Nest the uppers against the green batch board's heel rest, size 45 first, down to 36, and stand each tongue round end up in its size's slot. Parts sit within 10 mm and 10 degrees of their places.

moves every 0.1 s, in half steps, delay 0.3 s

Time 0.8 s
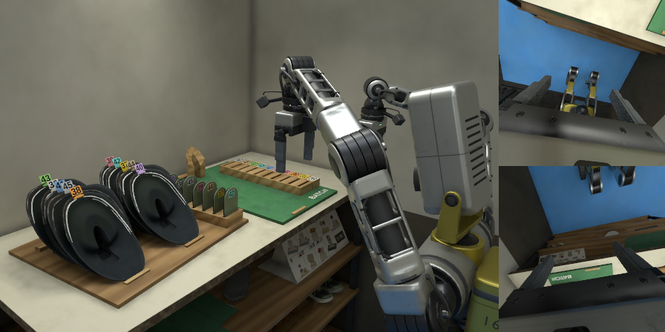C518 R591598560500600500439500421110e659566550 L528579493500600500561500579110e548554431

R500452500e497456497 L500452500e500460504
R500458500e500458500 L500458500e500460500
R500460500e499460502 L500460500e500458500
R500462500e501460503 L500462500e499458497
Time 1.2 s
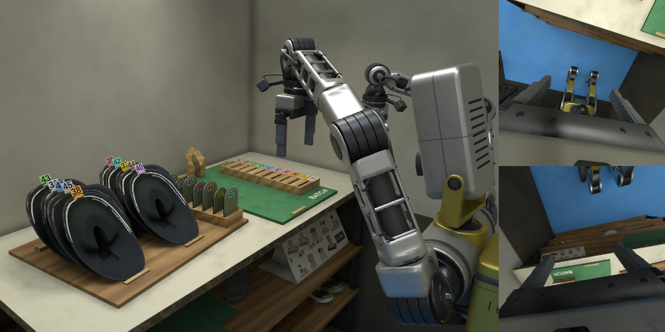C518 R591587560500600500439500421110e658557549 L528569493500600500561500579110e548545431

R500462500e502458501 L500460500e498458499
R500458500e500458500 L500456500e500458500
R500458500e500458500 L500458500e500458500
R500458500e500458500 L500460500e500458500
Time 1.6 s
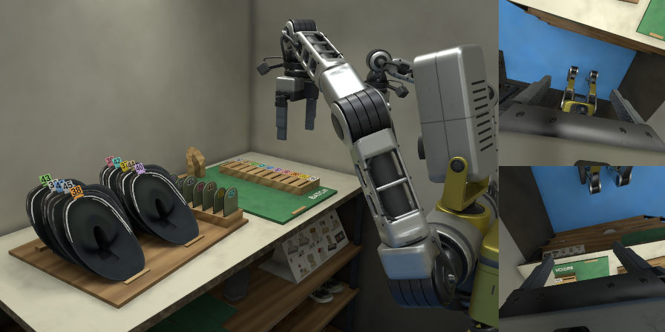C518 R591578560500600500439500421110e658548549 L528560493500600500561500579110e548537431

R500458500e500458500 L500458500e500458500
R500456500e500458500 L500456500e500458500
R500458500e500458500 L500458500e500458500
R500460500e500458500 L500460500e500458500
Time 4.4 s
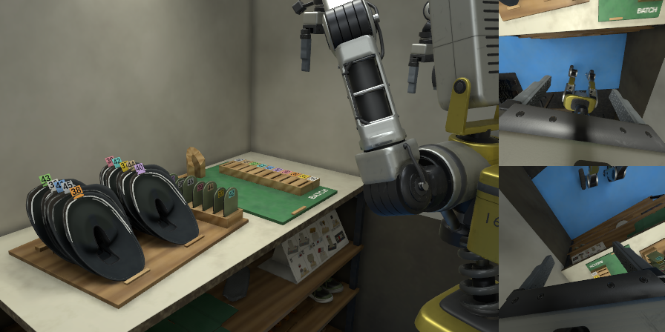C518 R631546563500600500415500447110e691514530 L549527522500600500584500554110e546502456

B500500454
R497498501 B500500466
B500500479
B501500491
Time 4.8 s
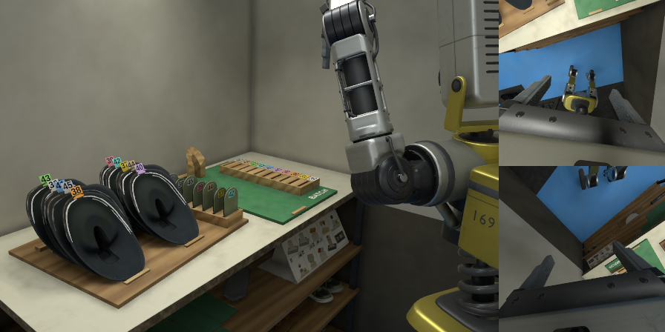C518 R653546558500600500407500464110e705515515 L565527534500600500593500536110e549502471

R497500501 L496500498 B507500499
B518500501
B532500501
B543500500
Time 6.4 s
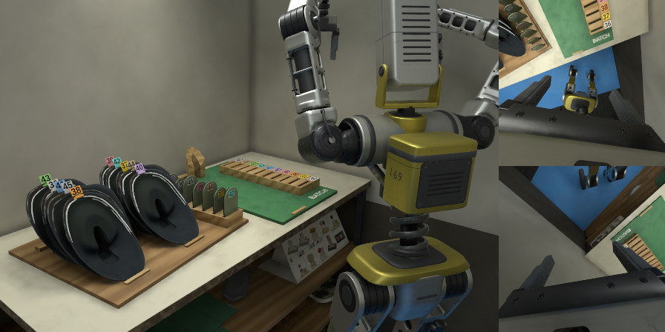C518 R641546616500600500404500471110e691514568 L552527598500600500596500529110e532502535

B499500506
B500500511
B500500516
B500500521
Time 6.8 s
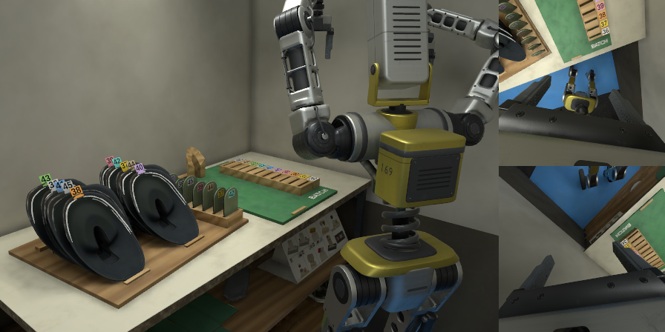C518 R639546622500600500404500471110e689514575 L550527604500600500596500530110e530502541

B501500527
R499500497 B501500532
L497500501 B500500537
R497500501 B500500541
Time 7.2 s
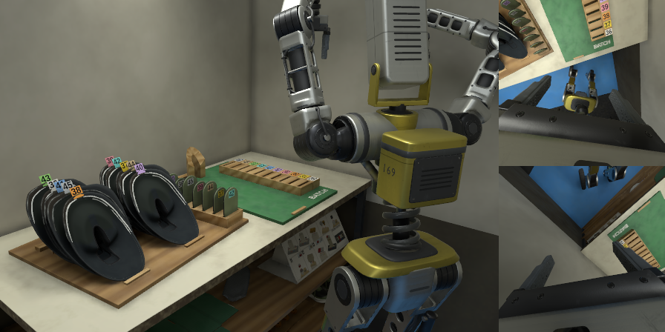C518 R635546624500600500406500466110e686514579 L546527601500600500594500534110e529502538

B500500546
B500500551
B500500555
B500500559
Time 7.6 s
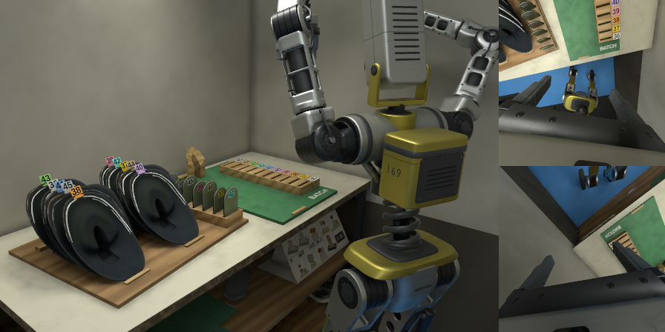C518 R623546627500600500410500457110e679514588 L537527595500600500590500544110e526502530

B500500563
B500500566
B500500569
B500500573
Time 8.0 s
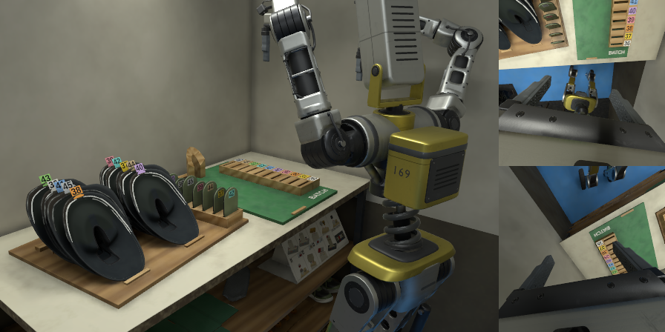C518 R604546629500600500418500442110e666514600 L525527584500600500582500558110e525502518

B500500576
R498500499 L499500497 B500500578
B500500580
B500500582
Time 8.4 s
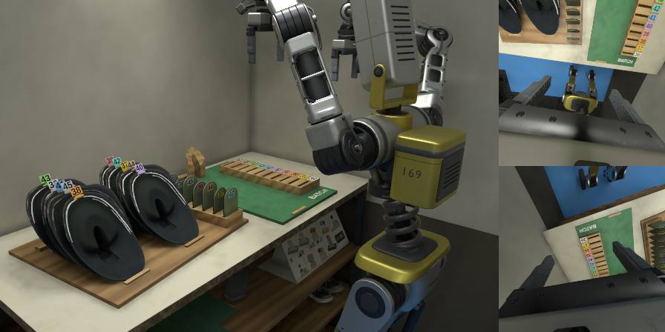C518 R580546628500600500432500427110e647514612 L512527567500600500568500574110e526502503

B500500584
B500500585
B500500586
B500500587
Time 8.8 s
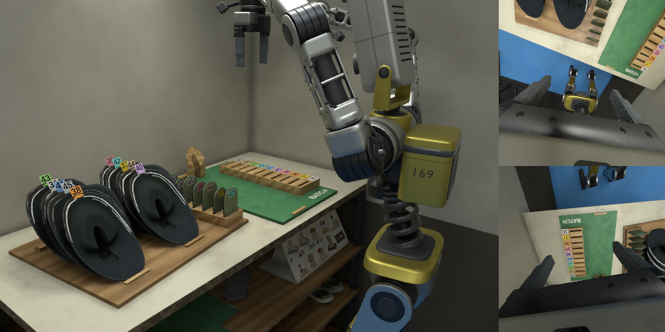C518 R554546620500600500451500413110e622514620 L502527544500600500548500588110e531502485

B500500587
B500500587
B500500587
B500500586
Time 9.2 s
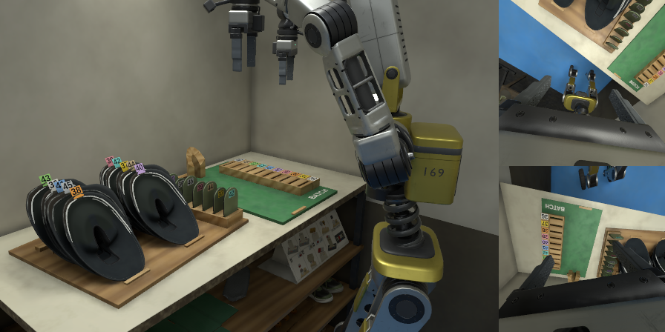C518 R529546605500600500476500403110e595514623 L498527519500600500524500597110e541502469

B500500585
B500500584
B500500582
B500500580
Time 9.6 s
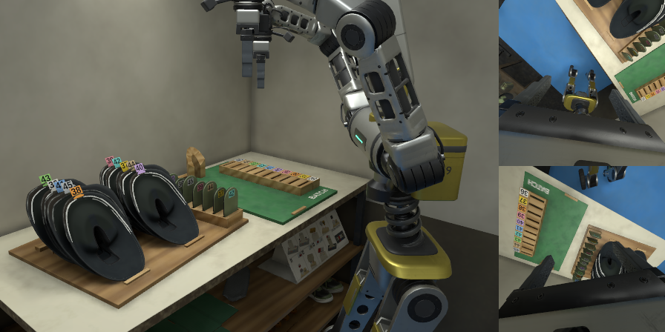C518 R510546586500600500498500400110e567514618 L500527495500600500501500600110e556502455

B500500578
B500500576
B500500573
B500500570
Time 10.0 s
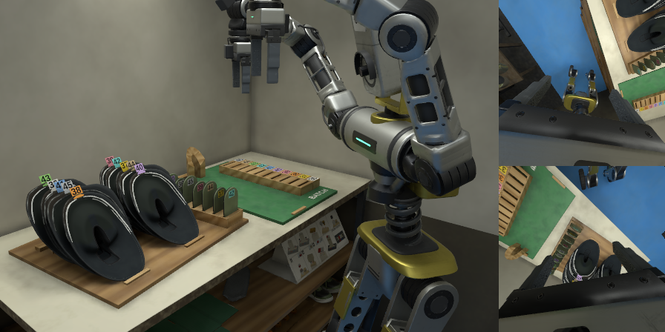C518 R494546559500600500526500403110e543514607 L510527469500600500474500596110e572502446

B500500566
B500500563
L499500502 B500500559
B500500555
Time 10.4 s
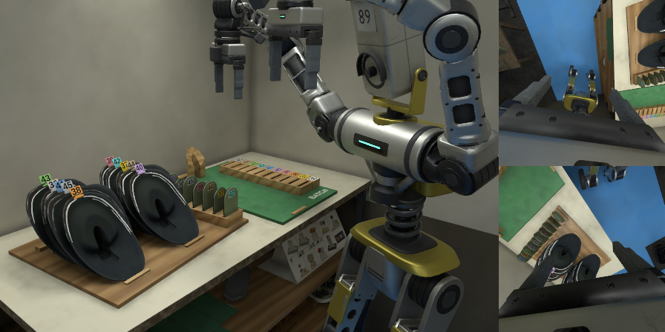C518 R487546534500600500547500412110e524514592 L522527450500600500453500588110e588502442

R499500502 B500500550
B500500546
B500500542
B500500537
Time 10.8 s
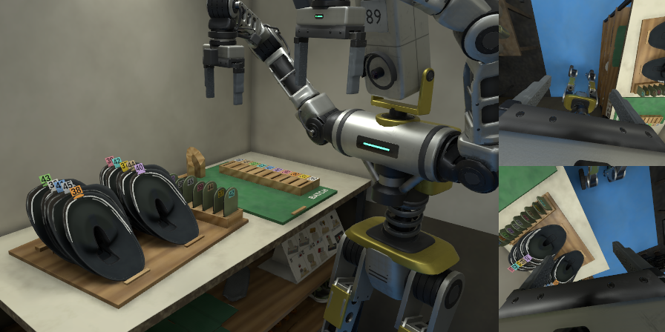C518 R486546516500600500560500420110e512514577 L534527439500600500439500580110e601502441

B500500532
R501500503 B500500527
B500500522
B500500516
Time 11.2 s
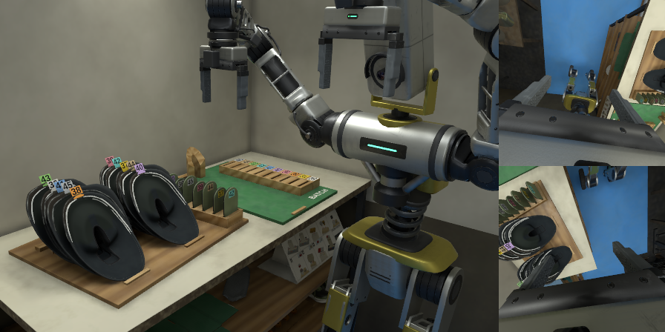C518 R486546501500600500570500429110e505514566 L545527431500600500429500571110e610502442

L497500501 B500500511
B500500506
hold
hold
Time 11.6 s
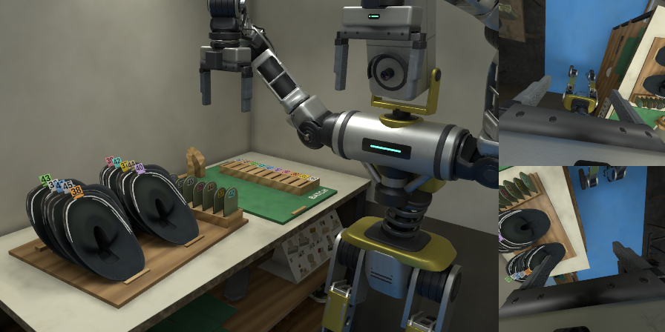C518 R488546492500600500576500435110e501514559 L552527426500600500424500565110e615502443

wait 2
R500502500499504497500
R499506502498508495500
R497510501497510492500
R497512501494512489500
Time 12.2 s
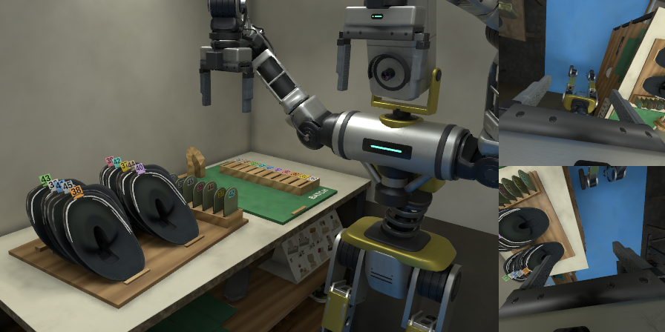C518 R488546491500600500577500436110e501514558 L552527426500600500423500564110e616502443

R497514501494516484500
R499516502493522482500
R499518502494526480500e493514517
R497520501493528475500e492516518
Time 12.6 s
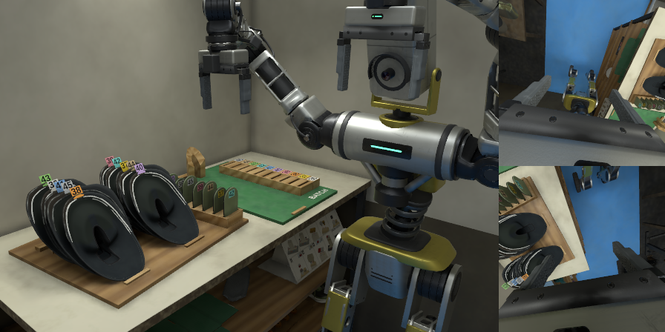C518 R488548491506600497572494431110e500516560 L552527426500600500423500564110e616502443

R498522499493532471500e488522519
R498524499492536468500e486526522
R498524499494538465500e485530524
R497522497493542460500e484532526
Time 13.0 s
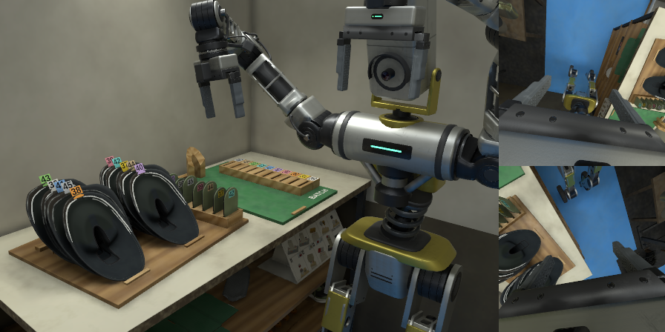C518 R488551492520597490556480419110e497519563 L552527426500600500423500564110e616502443

R496522494496546455500e484536526
R496524494497548451500e484542528
R492524492498550445500e484546528
R491520492500552439500
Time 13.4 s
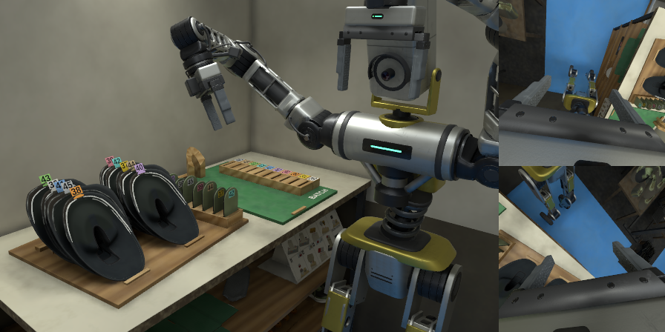C518 R487557491540588476523465409110e494525568 L552527426500600500423500564110e616502443

R487520490505552434500
R483522488508552427500
R477524488509552419500e488562528
R471524487512552413500e492562527
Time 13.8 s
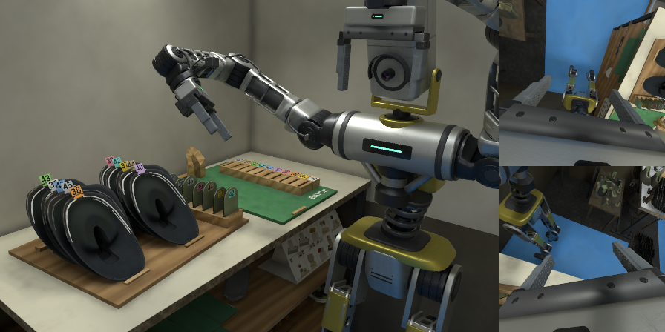C518 R486561490560567456473466410110e491535574 L552527426500600500423500564110e616502443

R464526487514550408500e492566523
R458528486512546398500e496576524
R450518485506540391500e498582521
R446492488491532396500e503582519
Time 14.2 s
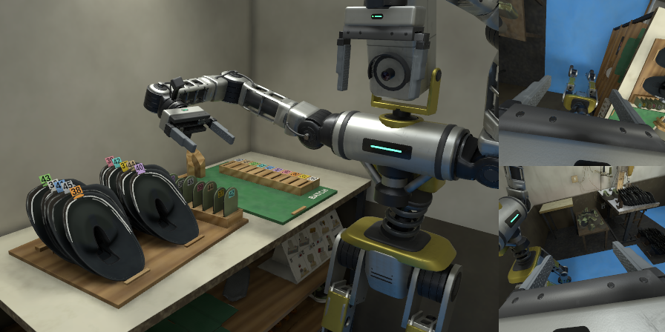C518 R481566487568532434430502429110e488548580 L552527426500600500423500564110e616502443

R446456489475526413500e505574513 Le500500500
R450420496459522434500e505564504
R450394504448518449500e503560499
R450382515443516456500e497554488
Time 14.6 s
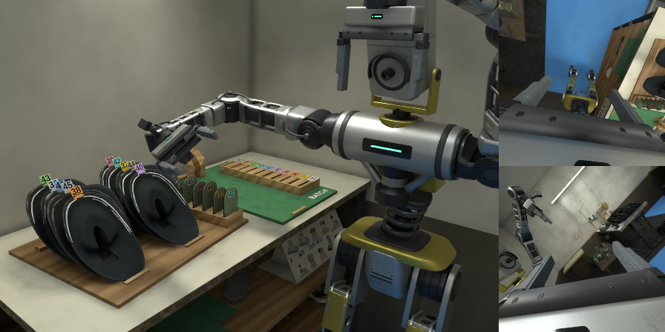C518 R471569484552485416438560450110e488565585 L552527426500600500423500564110e616501443

R448386523443514456500e494552480
R447396527446510455500e493554475
R449408528447504451500e492554468
R449420526451496448500e489548460
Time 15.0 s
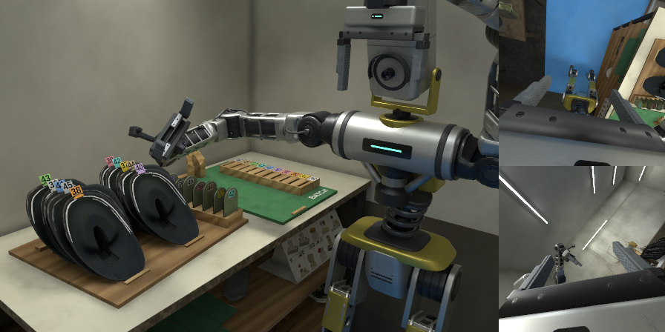C518 R460548485525439425458563435110e488578584 L552527426500600500423500564110e616502443

R453430519457488449500e486540452
R458438506461482448500e485536445
R466446492465474450500e483532438
R480450476469466452500e481524433
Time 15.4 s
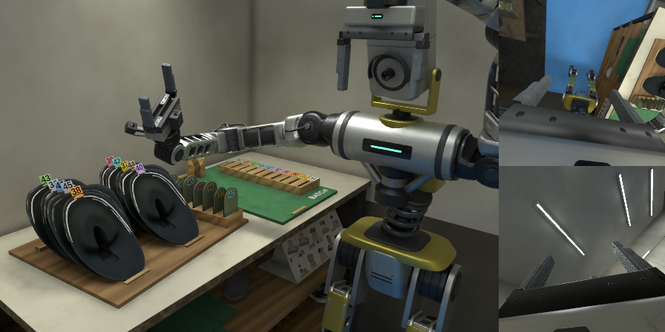C518 R449528490495411454476546414110e486589578 L552527426500600500423500564110e616502443

R495450461473458456500e481514428
R515444445477448462500e482506422
R536440433479442467500e483500414
R549444423473450473500e485494393
